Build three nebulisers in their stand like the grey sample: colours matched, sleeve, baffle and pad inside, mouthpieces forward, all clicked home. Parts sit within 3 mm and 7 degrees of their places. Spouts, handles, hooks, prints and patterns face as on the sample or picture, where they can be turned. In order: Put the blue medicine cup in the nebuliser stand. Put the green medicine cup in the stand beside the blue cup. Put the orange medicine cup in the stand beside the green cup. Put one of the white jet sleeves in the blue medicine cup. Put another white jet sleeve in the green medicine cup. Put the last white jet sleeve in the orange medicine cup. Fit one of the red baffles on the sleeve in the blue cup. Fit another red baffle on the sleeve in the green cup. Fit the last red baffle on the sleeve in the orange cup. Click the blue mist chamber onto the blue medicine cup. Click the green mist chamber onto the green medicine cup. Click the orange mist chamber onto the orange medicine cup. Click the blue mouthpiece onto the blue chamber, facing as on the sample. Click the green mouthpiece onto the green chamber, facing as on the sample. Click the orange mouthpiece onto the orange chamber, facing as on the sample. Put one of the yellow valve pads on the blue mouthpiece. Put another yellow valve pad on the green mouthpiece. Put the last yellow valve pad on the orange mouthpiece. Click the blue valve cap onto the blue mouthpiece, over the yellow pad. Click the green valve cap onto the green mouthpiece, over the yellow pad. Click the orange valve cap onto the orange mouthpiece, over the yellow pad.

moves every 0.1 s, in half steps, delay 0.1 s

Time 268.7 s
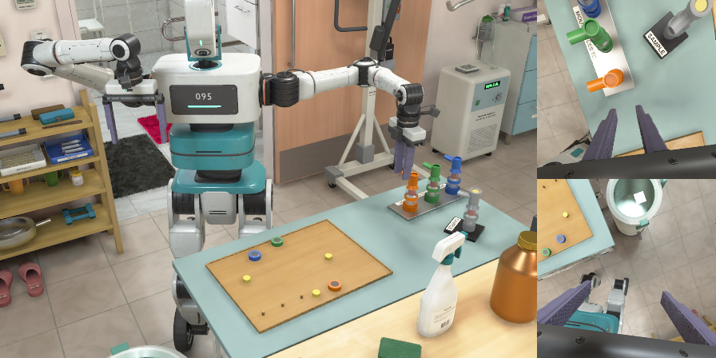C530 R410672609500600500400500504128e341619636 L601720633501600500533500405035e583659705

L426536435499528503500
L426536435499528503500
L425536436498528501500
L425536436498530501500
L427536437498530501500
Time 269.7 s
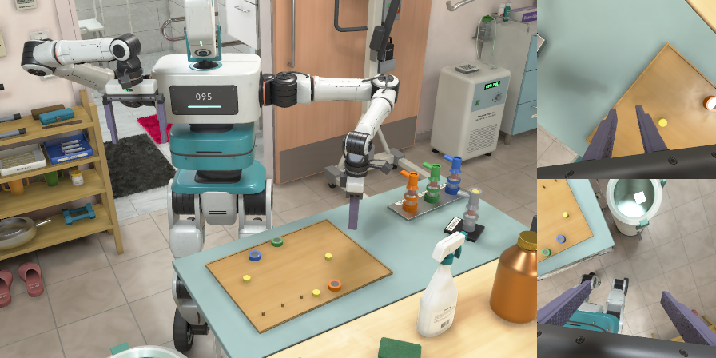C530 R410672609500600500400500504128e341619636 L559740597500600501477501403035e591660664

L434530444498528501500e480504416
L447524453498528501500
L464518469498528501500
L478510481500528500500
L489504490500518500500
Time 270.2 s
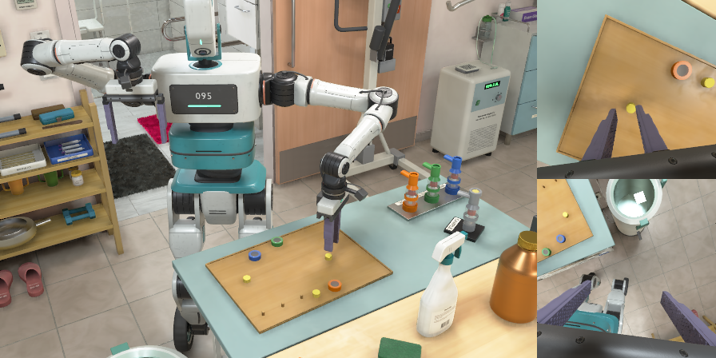C530 R410672609500600500400500504128e341618636 L543748583500600501451500413035e586662643

hold
hold
hold
hold
L500510500
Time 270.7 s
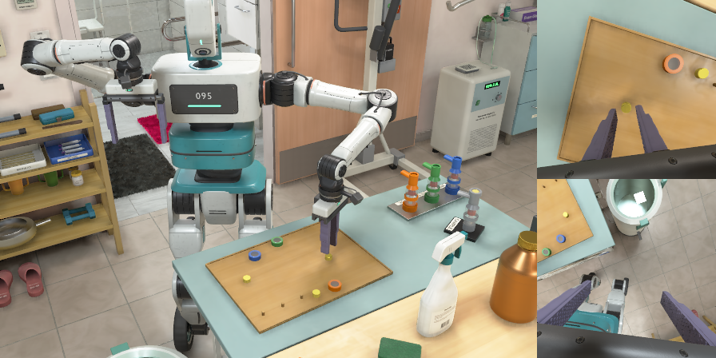C530 R410672609500600500400500504128e341618636 L542748582500600501444501417035e585663641

L501522502
L503530501
L502530499
L500522500
L500514500
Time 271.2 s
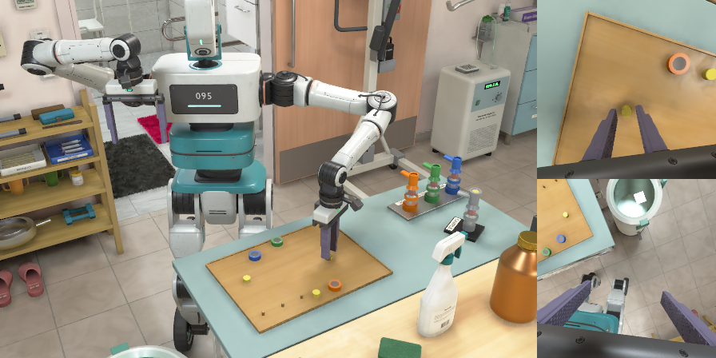C530 R410672609500600500400500504128e341618636 L542754582500600501444501417035e584664640

hold
hold
L500500500
hold
L500500500498500501482
hold
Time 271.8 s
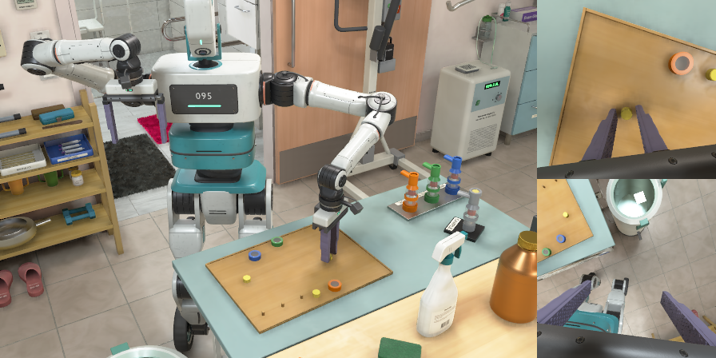C530 R410672609500600500400500504128e341618636 L542756582500600500444500417035e584665640

hold
hold
hold
hold
L500482500
L500462500
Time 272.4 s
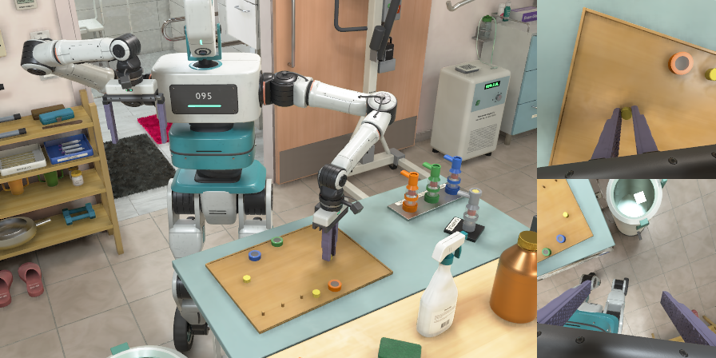C530 R410672609500600500400500504128e341618636 L542756582500600500444500417020e584665640

L500434500
L504412502
L520410516
L539420532502500499500
L559442545
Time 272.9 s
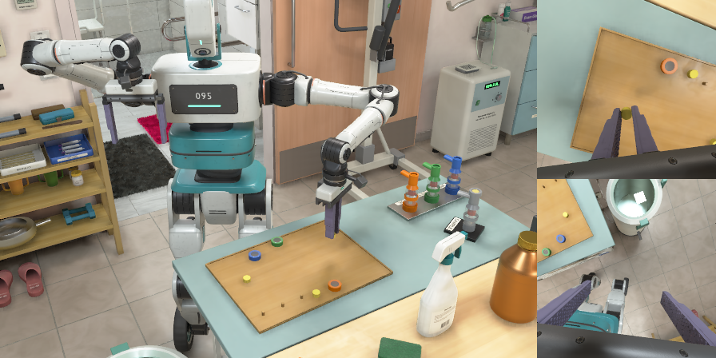C530 R410672609500600500400500504128e341618636 L546735585500600499444499417020e587660646

L573464556
L578476560
L579482561
L580484563e502506589
Re500504500 L580484563e497512585
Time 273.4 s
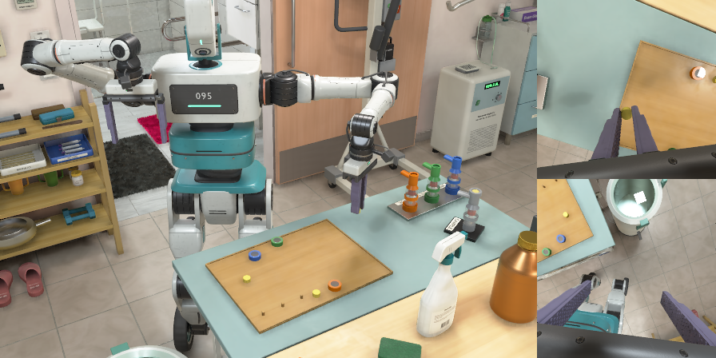C530 R410672609500600500400500504128e341618636 L566726600500600500444500417020e591659669

L581482560e491510576
L581484560e488506571
L582486562e486506563
L582482562
L580482563
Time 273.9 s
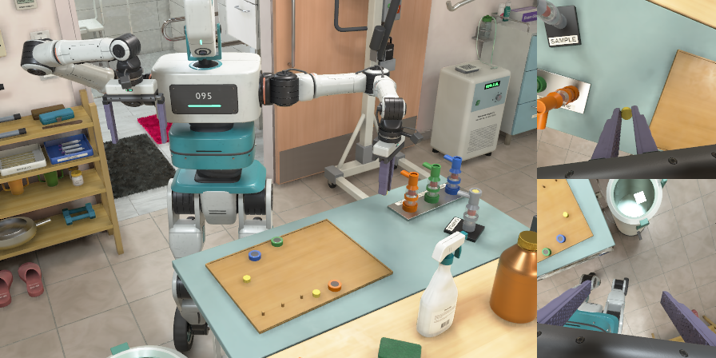C530 R410672609500600500400500504128e341619636 L589721618500600500444500417020e588661691

L579484561
L581484560e486504535
L581484560e488504529
L579484561e488488529
L580482563e491476523
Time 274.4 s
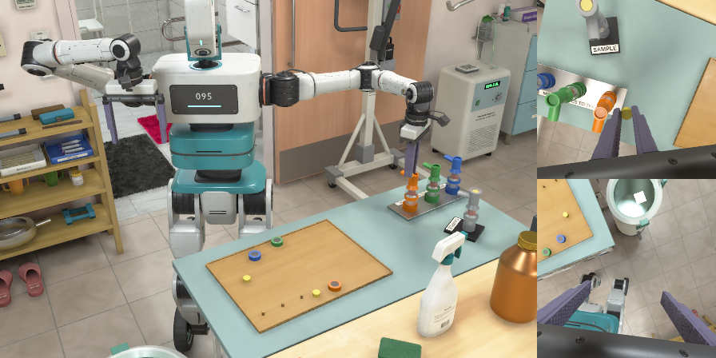C530 R410672609500600500400500504128e341619636 L611716635499600500444499417020e584662703

L582482562
L581484560
L581484560
L582482562
L581482560e507496484
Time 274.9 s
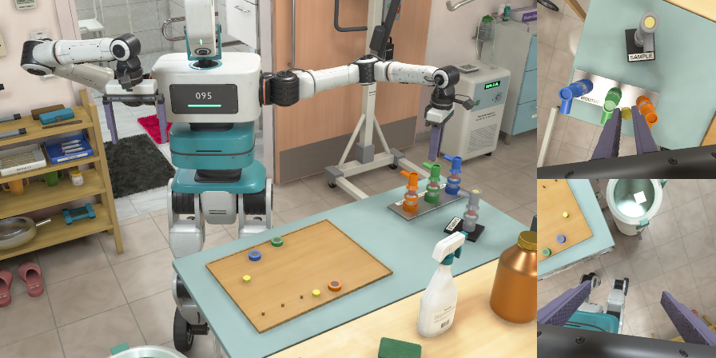C530 R410672609500600500400500504128e341618636 L634711652499600500444499417020e583657706

L581486560
L581494560
L578506557
L558530544
L536548527
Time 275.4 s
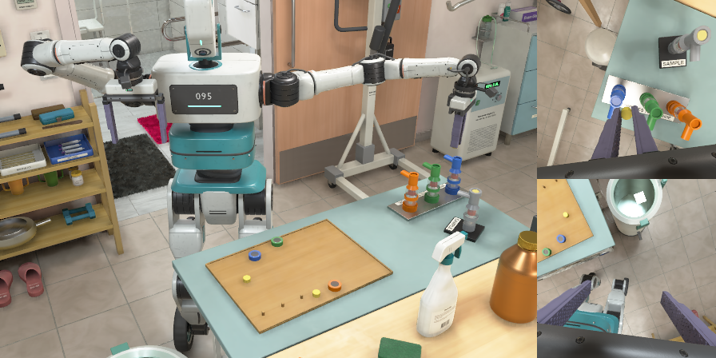C530 R410672609500600500400500504128e341619636 L655711669499600500444499417020e587655697

L518542510
L506528501
L501514497
hold
hold
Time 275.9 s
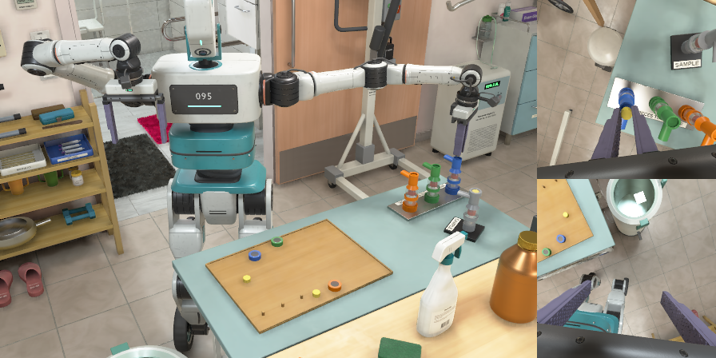C530 R410672609500600500400500504128e341619636 L659719671500600500444500417020e588657694

L502504499
L502510499
L500516500
L500518500
L500514500
L500508500
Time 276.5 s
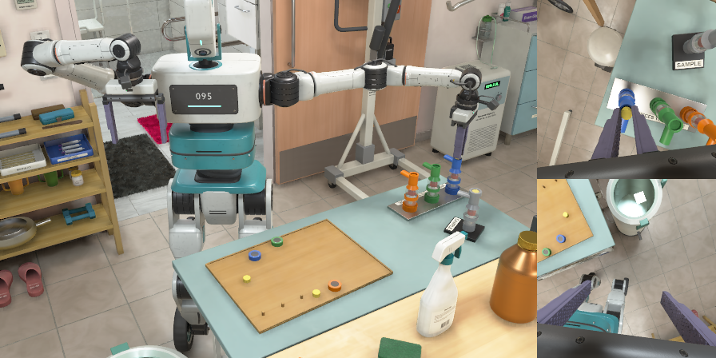C530 R410672609500600500400500504128e341619636 L659722671500600500444500417020e588658694

hold
hold
L500500500500500500511
hold
hold
hold
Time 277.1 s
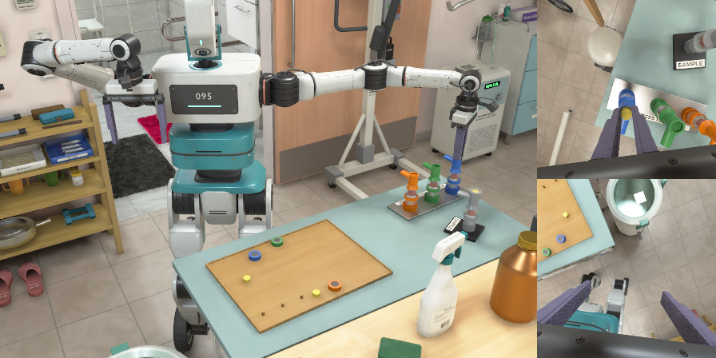C530 R410672609500600500400500504128e341619636 L659723671500600500444500417028e588658694

hold
hold
L500482500
L498460497500500500504e498494501
L486438485
L472430470
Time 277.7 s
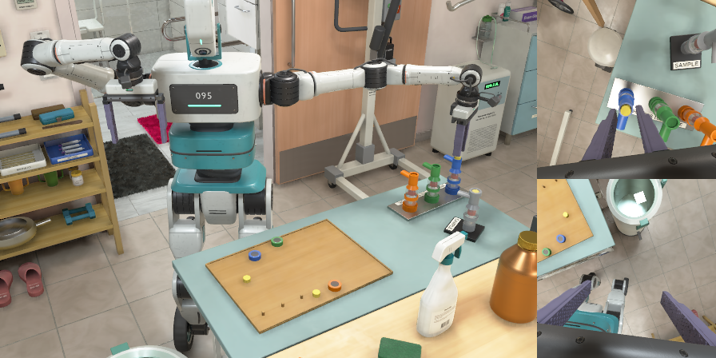C530 R410672609500600500400500504128e341618636 L658717670500600500444500417035e588657694

L450456451
L431490432
L424512425
L422522424e493516516
L423526423e497514507
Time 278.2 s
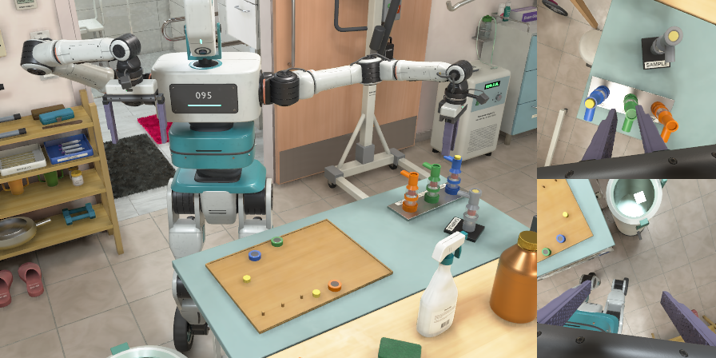C530 R410672609500600500400500504128e341618636 L642711654501600501444501417035e585656701

L424526425e502514499
L423524423
L423524423
L424524425
L424524425
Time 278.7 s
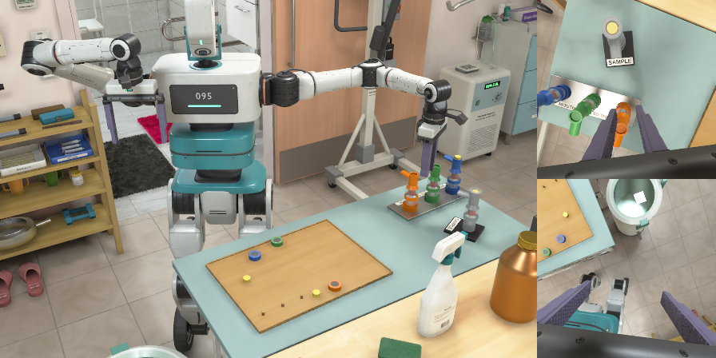C530 R410672609500600500400500504128e341619636 L621718633501600501444501417035e586658700

L426524424
L425524426e516506457
L425522426e513506449
L426522424e513502442
L426524424e513500438
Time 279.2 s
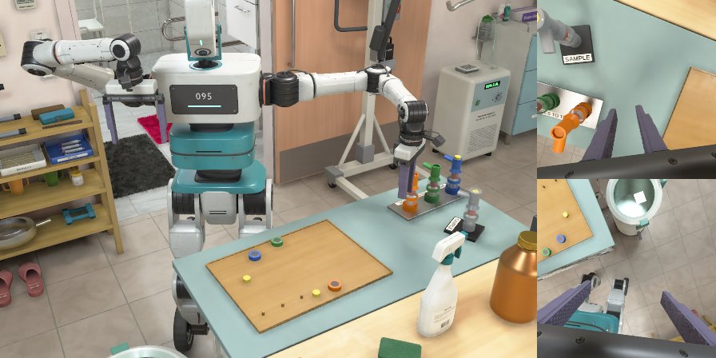C530 R410672609500600500400500504128e341619636 L600724612500600501444501417035e589659688

L426524424e508502431
L427522425
L425522426
L425524426
L427524425
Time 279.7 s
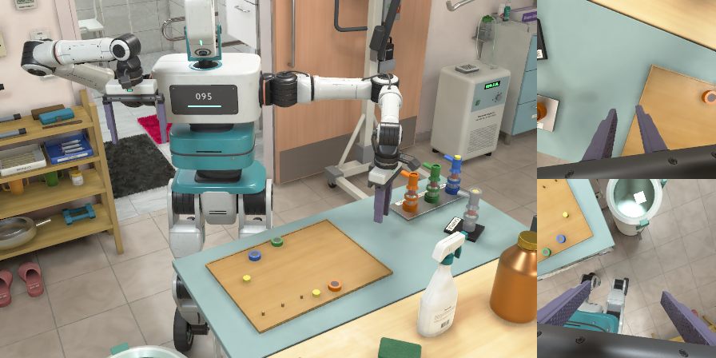C530 R410672609500600500400500504128e341619636 L579731591500600501444501417035e591659667

L426524424
L426522424
L427522425e473506416
L425522426e466502415
L424522425
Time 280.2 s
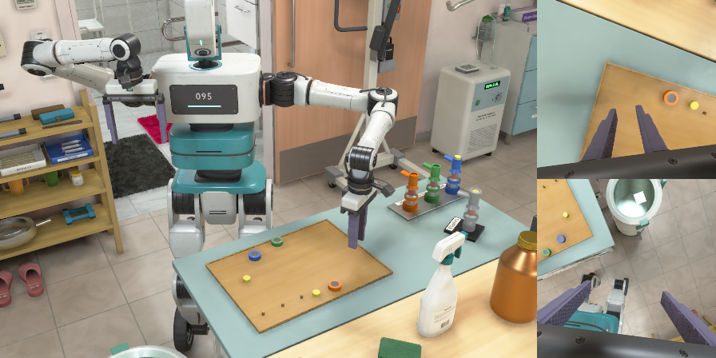C530 R410672609500600500400500504128e341619636 L558737570500600501444501417035e585661642

L426524424
L427524425
L428524427
L435524435
L447522446
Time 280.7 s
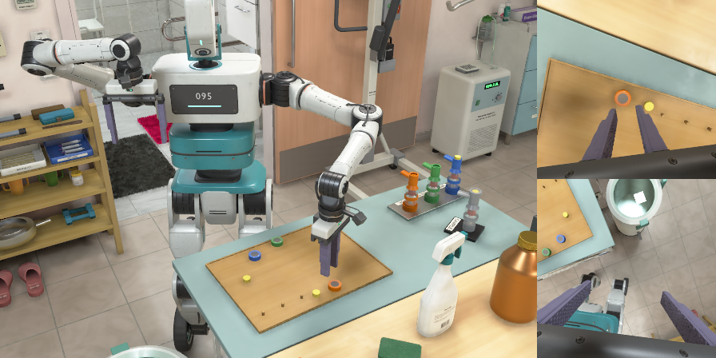C530 R410672609500600500400500504128e341619636 L537744550500600501444501417035e570665618

L466520465
L481518481
L493510493
hold
hold
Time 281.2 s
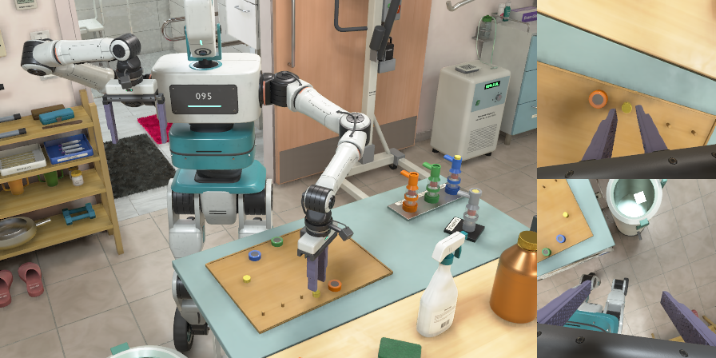C530 R410672609500600500400500504128e341619636 L530748543500600501444500417035e560668610

hold
hold
L500510500
L500522500
L502528499
L501530497
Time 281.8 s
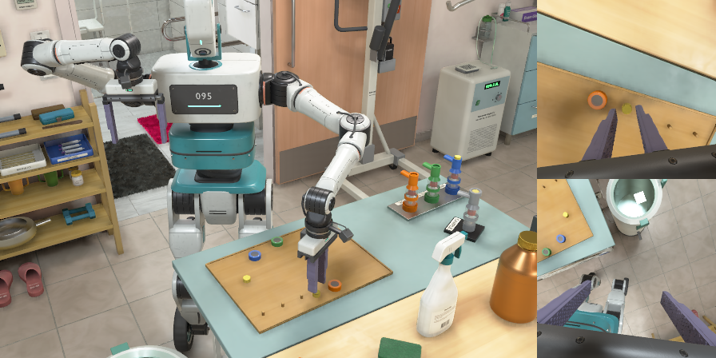C530 R410672609500600500400500504128e341619636 L530751543500600500444500417035e560669610

L499524498
L498514501
hold
L500502500
hold
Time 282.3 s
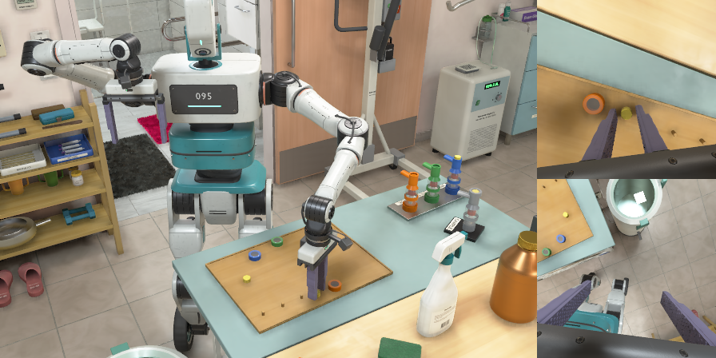C530 R410672609500600500400500504128e341619636 L530756543500600500444500417035e559671610

hold
L500498500500500500482
hold
L502500499
hold
hold
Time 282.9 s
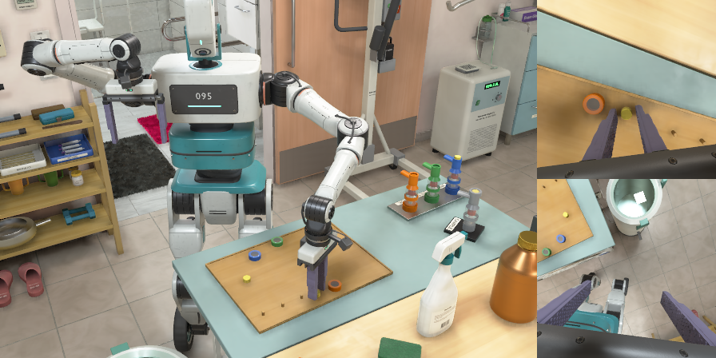C530 R410672609500600500400500504128e341619636 L530756543500600500444500417024e559671610

hold
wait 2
L498480501
L502458503
L516436518
L532426536
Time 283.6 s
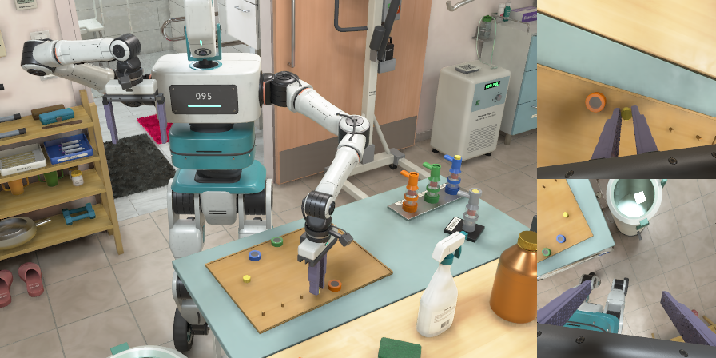C530 R410672609500600500400500504128e341619636 L531751543500600500444500417020e560669610

L551436555
L565456570
L571470576
L572478580
L572480580
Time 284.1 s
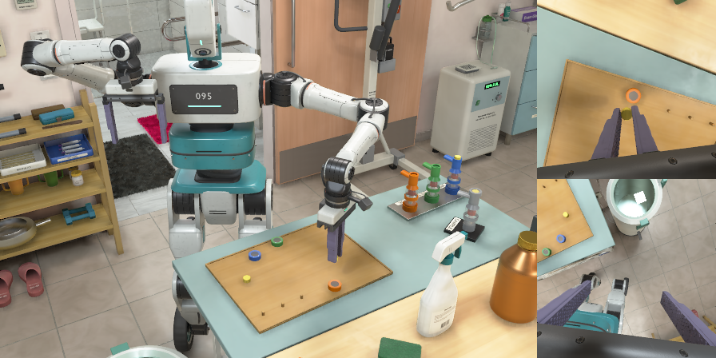C530 R410672609500600500400500504128e341619636 L545736558500600499444499417020e577662627

L572478577
L572478577
L572480580
L572478580
L573478579
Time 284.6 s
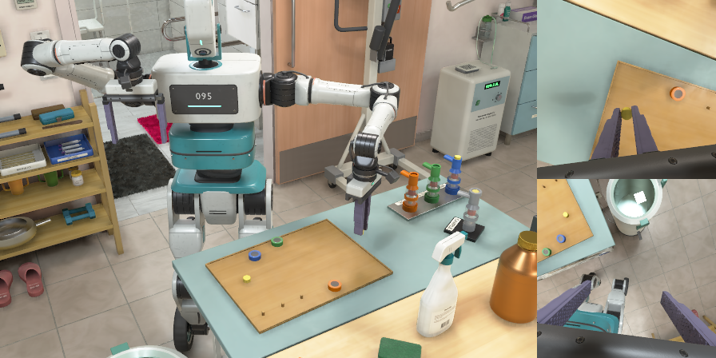C530 R410672609500600500400500504128e341619636 L566730581500600500444500417020e589660652

L572480577
L572480577e504500585
Re500504500 L571478578e497506585
L572478580e493504580
L573478579e485502573
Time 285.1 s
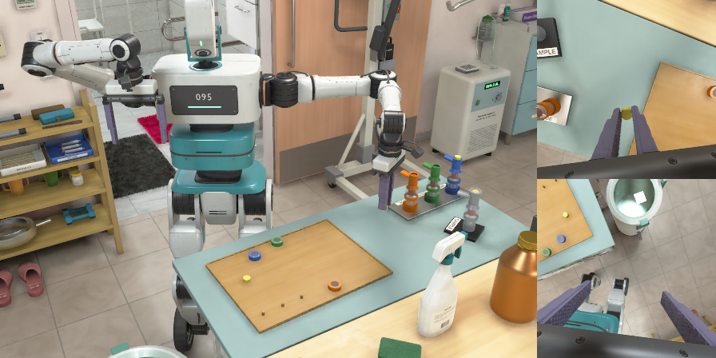C530 R410672609500600500400500504128e341619636 L586724603500600500444500417020e591659678

L572480577e486504568
L572480577e485504562
L572478577e483502556
L573478579e483500548
L573478579e483500544
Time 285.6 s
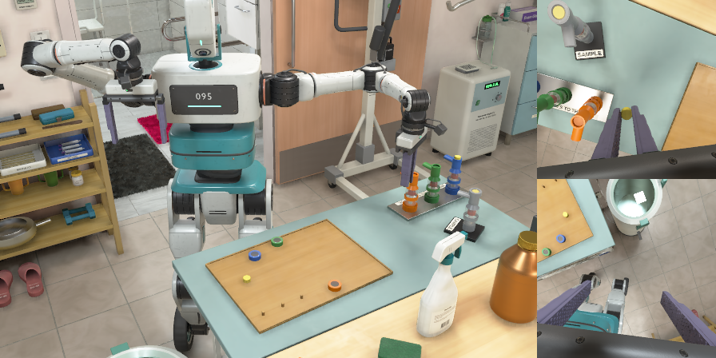C530 R410672609500600500400500504128e341619636 L606718625500600500444500417020e587660697

L572480577
Re500498500 L572480577e486478530
L573482579e487472525
L570488577e490484518
L560510566e495498510
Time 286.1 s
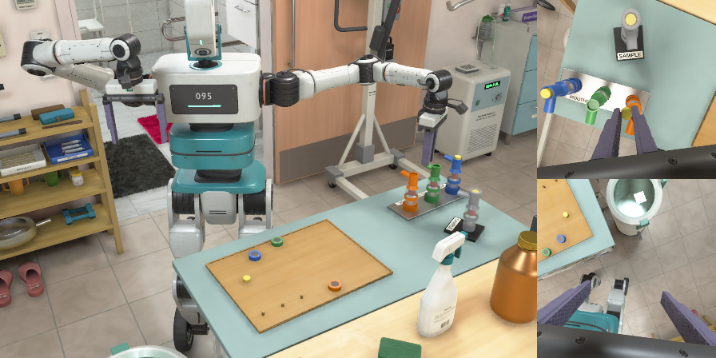C530 R410672609500600500400500504128e341619636 L627712647499600500444500417020e583656706

L548530550e497508507
L527534528
L510528508
L501514502
L500504500
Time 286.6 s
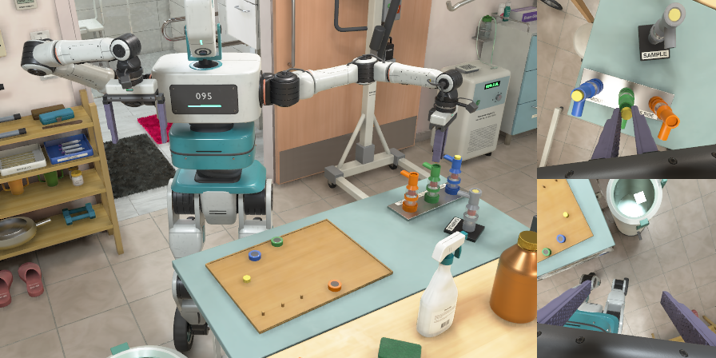C530 R410672609500600500400500504128e341619636 L638718658500600500444500417020e582658708

hold
hold
L499504498
L500510500
L500516500
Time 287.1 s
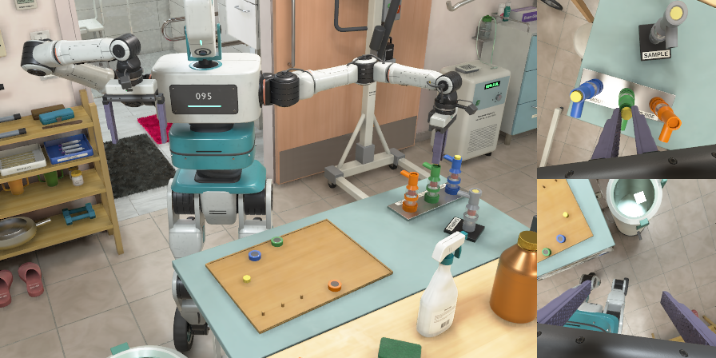C530 R410672609500600500400500504128e341619636 L638720658500600500444500417020e582658708

L500518500
L500514500
L500510500
hold
hold
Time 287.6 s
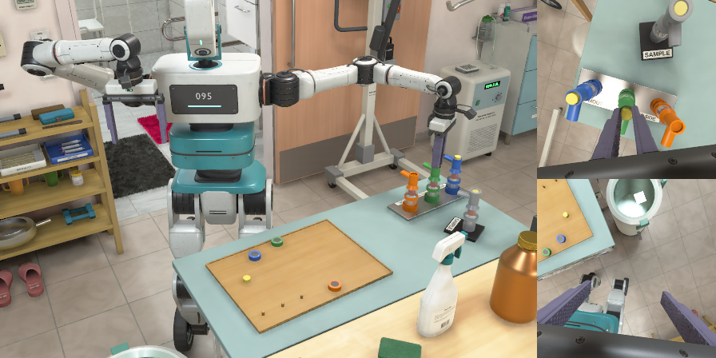C530 R410672609500600500400500504128e341619636 L638723658500600500444500417020e582658708

L500502500500500500511
hold
hold
hold
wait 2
L500480500
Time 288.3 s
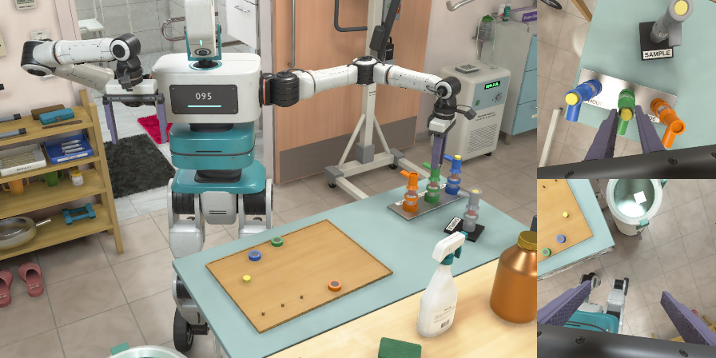C530 R410672609500600500400500504128e341619636 L638723658500600500444500417031e582658708

L496460498500500500504
L476446484500502500500
L452444469500506500500e495494508
L432470456500508500500e495502508
L418500445500506500500e497508507
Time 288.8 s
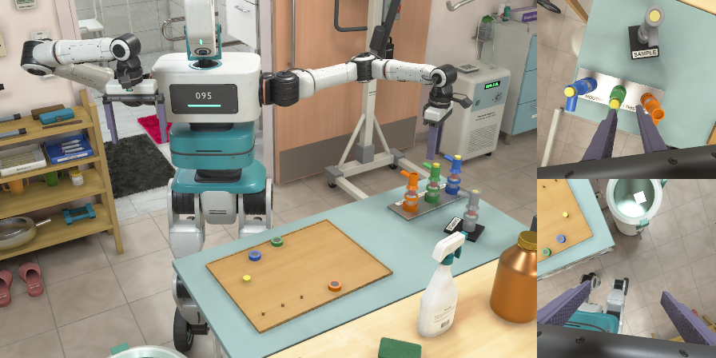C530 R410672609500600500400500504128e341618636 L630712653501600500442500419035e581656709

L410516443501506502500
L410522443499506503500
L412526442499506503500
L411524441499508503500e512506478
L411524441499508503500e515510474
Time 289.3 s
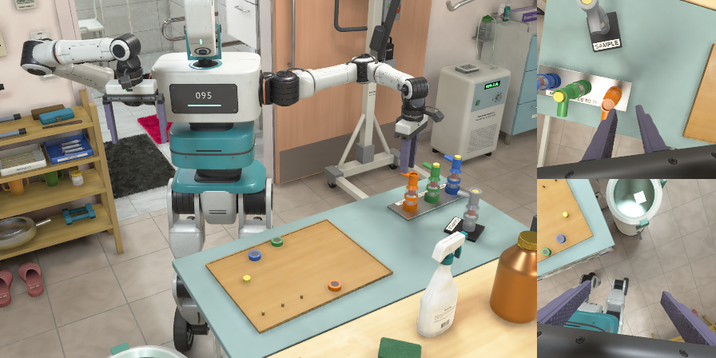C530 R410672609500600500400500504128e341618636 L606717638501600500437501422035e581657709

L412524442498506501500
L413522444498506501500
L412522442499508503500
L412524442501508502500
L413524444500506500500e523506431
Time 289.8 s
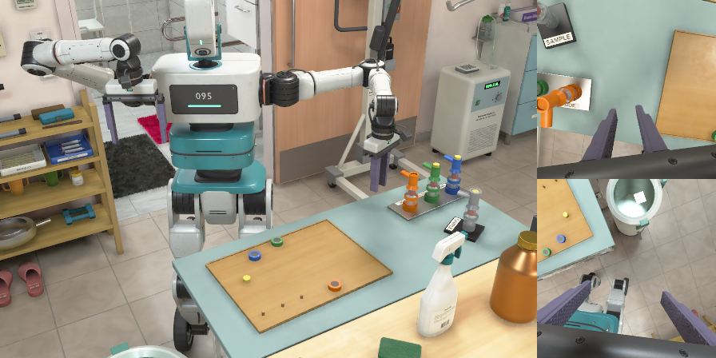C530 R410672609500600500400500504128e341619636 L581723621500600500432500427035e586657698

L413522444498506501500
L412522442498506501500
L412524442498508501500
L412522442498508501500
L413522444501506502500
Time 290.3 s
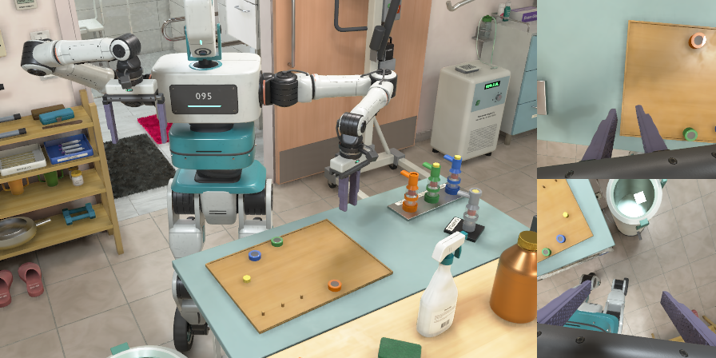C530 R410672609500600500400500504128e341619636 L556730606501600500427500432035e591658675

L413522444501506502500
L412522442498506501500
L412522442498508501500
L414522443498508501500e462508399
L413522441498506501500
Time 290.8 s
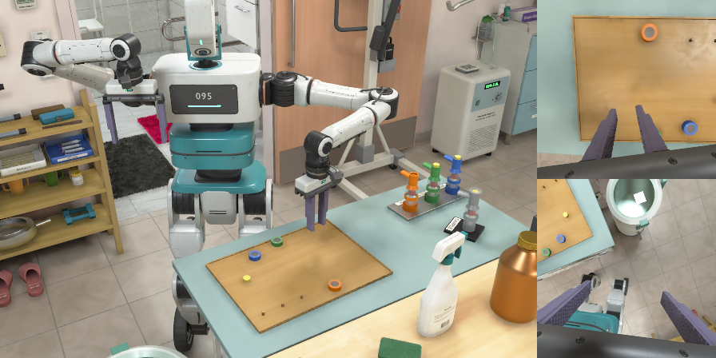C530 R410672609500600500400500504128e341619636 L531736590500600501423501437035e586662644

L412522442498506501500
L411524445498506501500
L413522444498506501500
L413522441498508501500
L412522442498508501500
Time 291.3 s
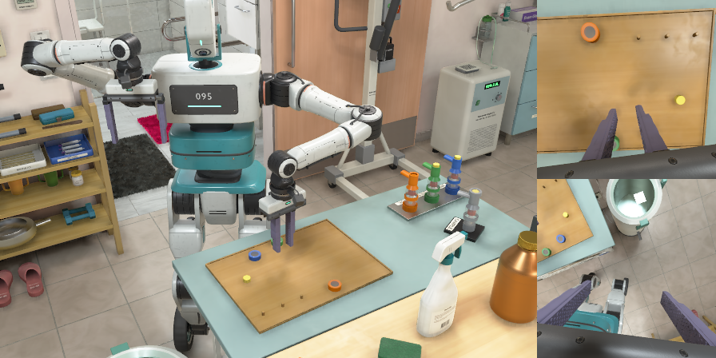C530 R410672609500600500400500504128e341619636 L506742574500600501419500441035e570666618

L413522444498506501500
L423520449498506501500
L436516458498508501500
L456510471498508501500
L475506483497506499500
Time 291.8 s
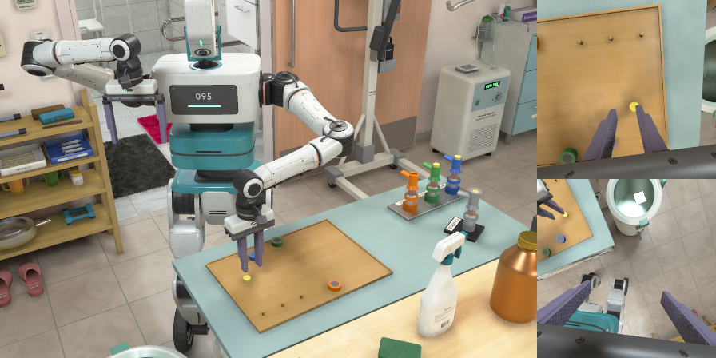C530 R410672609500600500400500504128e341619636 L485748561500600501415500447035e548670603

L490504492
hold
hold
hold
hold
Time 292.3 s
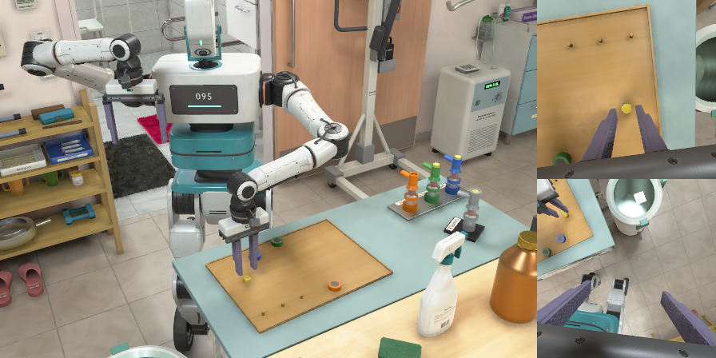C530 R410672609500600500400500504128e341619636 L483749559500600500414500449035e544671601

L500510500
L500520500
L500528500e494506499
L499530498
L500524500
